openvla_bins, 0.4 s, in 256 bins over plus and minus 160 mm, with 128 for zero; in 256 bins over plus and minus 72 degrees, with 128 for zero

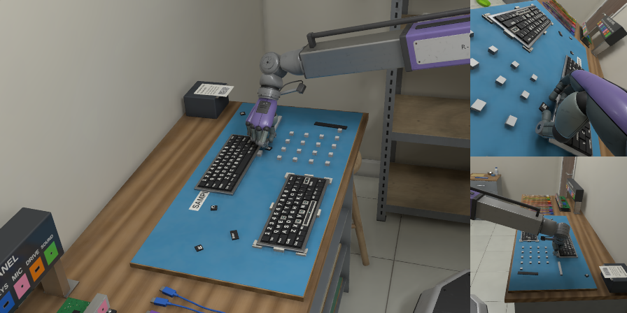R 94 -30 1610, 8 84 54, -42 52 -75, 7, tips 17 29 104, 18 66 105, 6 36 87, -9 31 79, -18 32 70. Base. Camera 872, -8 -84 -54

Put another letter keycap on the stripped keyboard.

129 134 132 128 129 128 1 128 129 128 128 125 128 128 128 128 128 128 128 128 128 128 128 128 128
